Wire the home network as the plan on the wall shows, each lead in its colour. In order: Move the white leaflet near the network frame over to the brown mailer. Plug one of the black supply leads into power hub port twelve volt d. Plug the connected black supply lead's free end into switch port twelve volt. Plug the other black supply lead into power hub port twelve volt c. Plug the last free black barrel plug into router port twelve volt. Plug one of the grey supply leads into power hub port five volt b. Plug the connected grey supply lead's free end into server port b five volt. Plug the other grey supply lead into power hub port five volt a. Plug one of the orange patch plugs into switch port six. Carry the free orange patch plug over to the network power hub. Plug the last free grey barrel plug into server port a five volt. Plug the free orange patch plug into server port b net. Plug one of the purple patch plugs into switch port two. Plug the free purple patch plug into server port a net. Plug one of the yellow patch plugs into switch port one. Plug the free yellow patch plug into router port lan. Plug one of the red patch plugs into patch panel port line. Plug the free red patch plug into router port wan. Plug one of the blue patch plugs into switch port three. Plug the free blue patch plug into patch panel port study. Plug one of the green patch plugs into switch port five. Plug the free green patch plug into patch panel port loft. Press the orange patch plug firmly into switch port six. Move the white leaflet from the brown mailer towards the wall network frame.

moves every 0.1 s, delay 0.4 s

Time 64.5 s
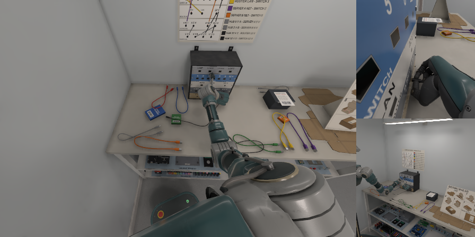C555 R568651399513581557598497483000t516537606i518556609m506545563r490543556l478542551e545623293

hold
R501496504500498501500
R502497503499493506500
R502498501498489510500
R501498499498490509500
R500499498498493506500t504516490i504483488
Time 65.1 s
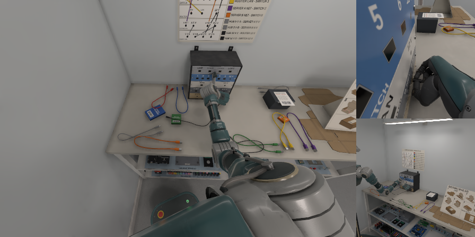C555 R568650399506581559598505483000t514538605i518556610m506545563r490543556l478542551e546623293

R500499498499496503500t501504498i501495498
Rt500499500i500501500
Ri500502500
Rt500498500i500502500
Rt500497500i500502500
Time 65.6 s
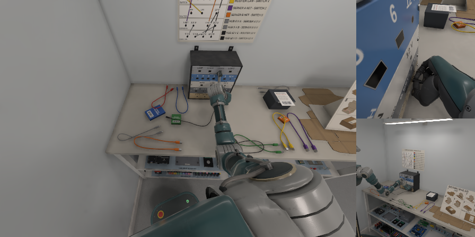C555 R568650398489582556599516495000t515537606i518556610m506545563r490543556l478542551e550624290

Rt500493500i499508499m500499503r500499502l500499501
Rt502494500i499507498m500499507r500500504l501497503
Rt502498500i499504498m500498507r500499504l501498505
Rt502500500i500500499m500500506
R500497497m500500505r500497504
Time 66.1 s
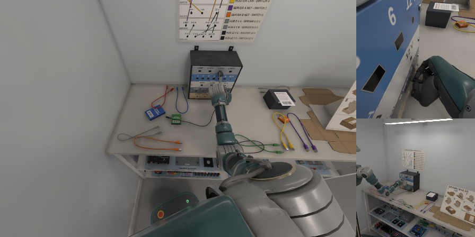C555 R568650398487582555598517497002t515535606i518558610m506545563r490543556l478542551e550624290

R500492492r500498504l500500502
R501488486r500499504
R501487482l500500502
R501488483
R500493489r500500501l501500502
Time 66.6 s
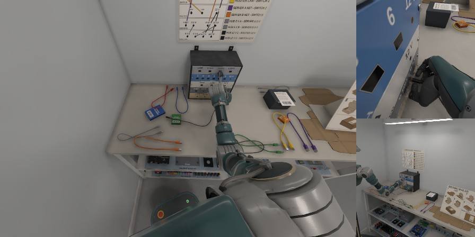C555 R568650398487582555598517497009t517530606i518564608m506543572r490541562l479539556e550624290

hold
hold
hold
R490497495498496499500t501498500i500501500
R479496491496492498500
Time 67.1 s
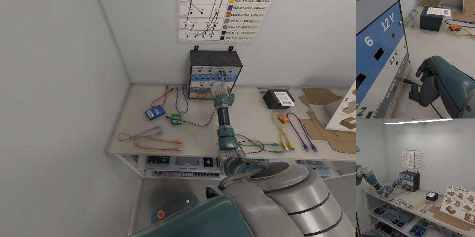C555 R569645391487582556598517497009t517530606i518564608m506543574r490540566l478539559e551627285

R469495487494487496500e501502495
R464496485492485495500e502502495
R460495483492484495500e500502496
R457495483492484495500e497502496
R457495482494483495500
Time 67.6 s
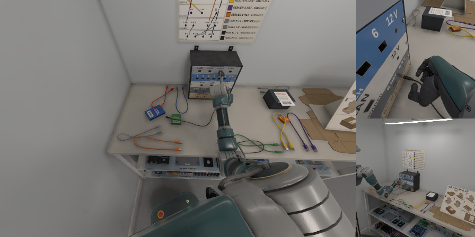C555 R565645389486584552599516502010t518529606i518565608m506543574r490540566l479539559e551627284

R459495483495483495500
R460495483496482496500
R460495483497482496500
R459495483497481497500e500502496
R458495482498481497500e500501498
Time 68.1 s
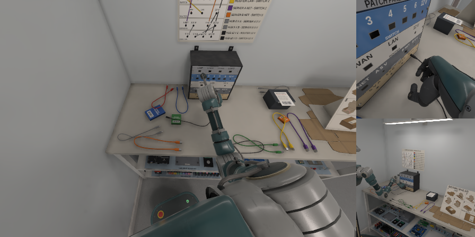C555 R545643381481591536596509527011t518529606i518565608m506543574r490540566l479539559e550628281

R459495482498482497500e499501498
R459496482498482496500
R457496483499482497500
R456496482499483497500
R457495482499484497500
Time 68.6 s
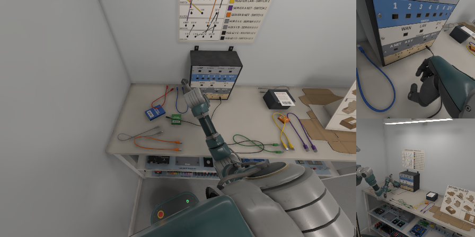C555 R524641372478594525583504556011t518528606i518565608m506543574r490540566l479539559e549630279

R459495482499484497500e493500503
R463498484500484498500e496499503
R469502487500485498500
R479512491500490499500
R488520494
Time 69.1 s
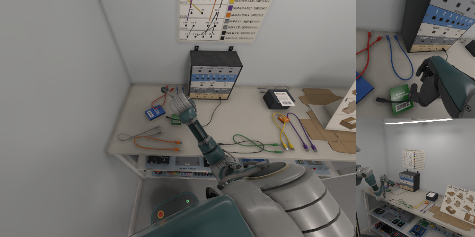C555 R502639363478596516562501578011t518528606i518565608m506543574r490540566l479539559e545630279

R496522496
R498517498
R500510499
hold
R500499499
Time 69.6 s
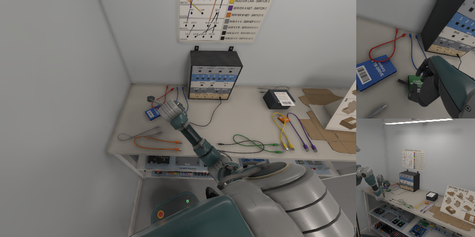C555 R489643357479597511545500589011t518528606i518565608m506543574r490540566l479539559e544631278

hold
R499500499
R495504503501501501500
R491509506501501502500
R488513508502501503500
R488514508502502503500e499498506
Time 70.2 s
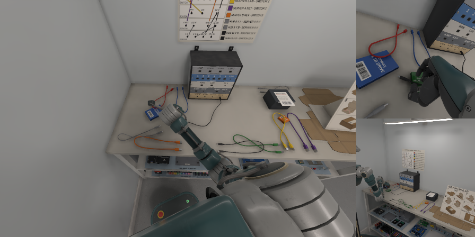C555 R489648357478597511545500589011t518528606i518565608m506543574r490540566l479539559e544632275

R491513506e505497509
R496510503e507497508
R498509500e505499502
R499507499
R500506499
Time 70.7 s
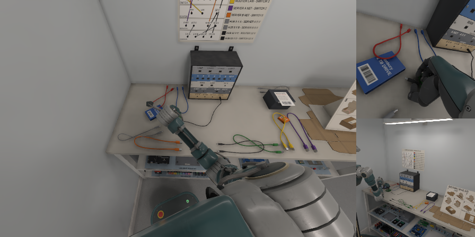C555 R484653361475596514547500588011t518528606i518565608m506543574r490540566l479539559e542632276

R500505499
R500504499500500501500
Rm500501501
R500504498r500501500
hold
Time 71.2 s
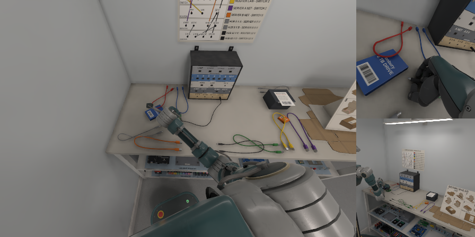C555 R483657362475596514547500588011t518528606i518565608m506543574r490540566l479539559e544631278

hold
R500503498
R500501498t500502500i500497500
Rt500505500i501495500
hold
Ri501495500
Ri500495500
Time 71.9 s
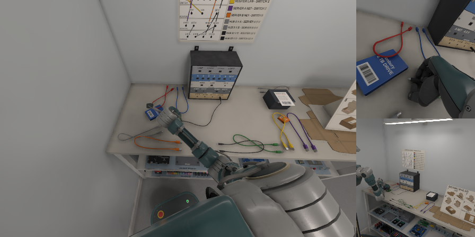C555 R483657362475596514547499588011t518528606i518565608m506544575r490540566l479539559e544631278

R500501499t500502500i500495500
Rt499502500i500495500
Rt500501500i500499500
Rt500501499i501497498m500500499
Rt500504498i501495497m500500497r500500497l500500498
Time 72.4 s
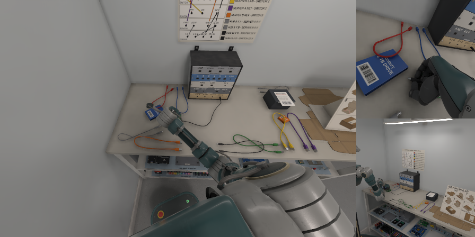C555 R483657362474596514547500588003t518534606i519558608m506544575r490540566l479539559e544631278

R500500498t500505498
R500496498i501495498m500500497r500500497l501500497
R500490498m500500497r500500497
R501485498m500500497r500500497l501501498
R503484498t501503499i500497499m500500497r500500497l500500498
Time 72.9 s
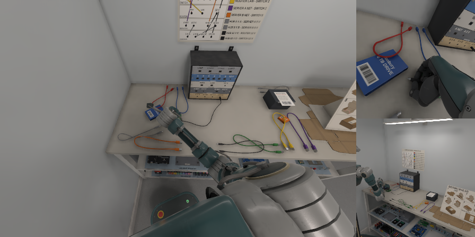C555 R483657362474596514547500588000t518534606i519555608m506544573r490540565l479539559e544631278

R504486498t501502499i500498499m500500497l500500498
R503489498r499501499l500501499
R501493499t500502499l500501500
R500497499m500500501
hold
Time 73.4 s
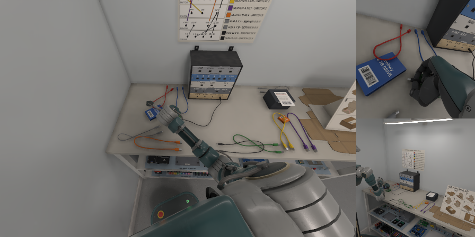C555 R484652361474595514547500588000t517535606i519555608m507544568r490540560l479540555e544631278

hold
R513493495499502507500t501505498i501495497r500500501
R528486492499504514500t501508496i501492495m500500499r500501500
R539481489499505518500t501510495i502490494m500500498r500501498l500501498e535501477
R542480488499505519500t501509496i502491495m500500497e536499475
